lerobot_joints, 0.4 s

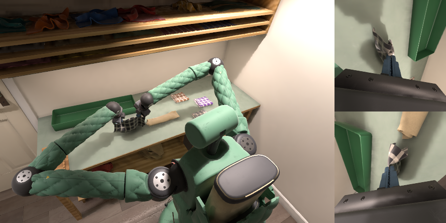R joints 116 19 -106 117 82 -63 -13, 651 147 136, 39 20 -90, -81 -38 -44, 2. L joints 107 69 -98 130 85 -70 -53, 653 273 137, 39 -22 -90, 80 -40 44, 2. Torso joints 456. Base. Camera -263 420 1045, 64 -36 -68, -45 -89 4
{"right_j1.pos": 115.9, "right_j2.pos": 18.5, "right_j3.pos": -106.3, "right_j4.pos": 117.5, "right_j5.pos": 81.8, "right_j6.pos": -63.5, "right_j7.pos": -12.8, "right_grip.pos": 2, "left_j1.pos": 106.5, "left_j2.pos": 69.0, "left_j3.pos": -97.8, "left_j4.pos": 130.3, "left_j5.pos": 84.6, "left_j6.pos": -69.8, "left_j7.pos": -53.4, "left_grip.pos": 2, "t1.pos": 455.9, "forward.pos": 0.0, "left.pos": 0.0, "turn_left.pos": 0.0}

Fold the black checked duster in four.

{"right_j1.pos": 114.7, "right_j2.pos": 23.8, "right_j3.pos": -106.5, "right_j4.pos": 120.3, "right_j5.pos": 76.9, "right_j6.pos": -55.6, "right_j7.pos": -25.7, "right_grip.pos": 1, "left_j1.pos": 104.4, "left_j2.pos": 70.0, "left_j3.pos": -96.5, "left_j4.pos": 129.7, "left_j5.pos": 87.3, "left_j6.pos": -61.4, "left_j7.pos": -69.0, "left_grip.pos": 0, "t1.pos": 455.6, "forward.pos": 0.0, "left.pos": 0.0, "turn_left.pos": 0.0}
